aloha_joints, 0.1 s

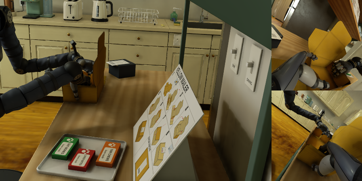R joints 42 30 -41 95 87 -72 -48, 505 -48 894, 1 26 -97, 3 96 26, 26, tips 14 27 124, 20 68 126, 4 68 125, -12 68 121, -28 68 109. L joints 3 26 3 103 96 -55 13, 507 167 934, -1 -97 -23, -99 3 -11, 88, tips 26 4 124, 24 -97 126, 10 -101 125, -10 -41 66, -21 -39 59. Torso joints 676. Base. Camera 752 -1355 1425, 1 94 -35, 100 1 5
[0.052, 0.455, 0.058, 1.802, 1.680, -0.961, 0.219, 0.92, 0.026, 0.004, 0.124, 0.024, -0.097, 0.126, 0.010, -0.101, 0.125, -0.010, -0.041, 0.066, -0.021, -0.039, 0.059, 0.732, 0.520, -0.712, 1.654, 1.521, -1.262, -0.836, 0.27, 0.014, 0.027, 0.124, 0.020, 0.068, 0.126, 0.004, 0.068, 0.125, -0.012, 0.068, 0.121, -0.028, 0.068, 0.109, 0.676, 0.000, 0.000, 0.000]

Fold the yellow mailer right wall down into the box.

[0.049, 0.446, 0.054, 1.782, 1.681, -0.964, 0.199, 0.57, 0.017, -0.025, 0.125, 0.023, -0.085, 0.127, 0.006, -0.086, 0.126, -0.010, -0.041, 0.063, -0.020, -0.039, 0.056, 0.779, 0.502, -0.759, 1.651, 1.464, -1.297, -0.772, 0.14, 0.015, 0.032, 0.123, 0.020, 0.069, 0.126, 0.004, 0.069, 0.125, -0.012, 0.069, 0.121, -0.028, 0.069, 0.109, 0.675, 0.000, 0.000, 0.000]
